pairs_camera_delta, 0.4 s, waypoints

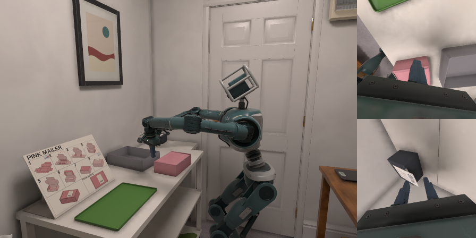R -182 144 2012, -18 49 85, -28 81 -52, 36. L -149 215 1336, 8 94 32, -65 -19 73, 0. Base. Camera 574, -1 -99 -17

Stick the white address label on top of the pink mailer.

R: position x=+0 y=+0 z=+0 rotation rx=+0.0 ry=-0.1 rz=+0.0 | L: position x=+0 y=+0 z=+0 grip=+1 | base forward=+5 left=-38 turn_left=+3.8
